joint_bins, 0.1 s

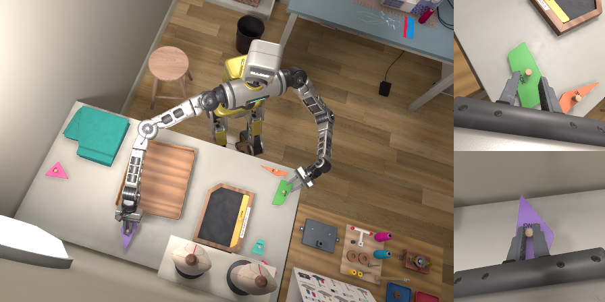R joints 59 83 -78 56 -82 28 -1, 456 -738 89, 61 -34 -72, -48 -88 0, 13. L joints 42 34 -43 88 -98 70 -47, 506 88 64, 14 -68 -72, -98 -20 0, 33. Torso joints 393. Base. Camera 702 -506 1648, -29 20 -94, 34 94 10

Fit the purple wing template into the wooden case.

125 129 131 133 141 129 108 1 128 128 128 128 128 128 128 77 128 128 128 128
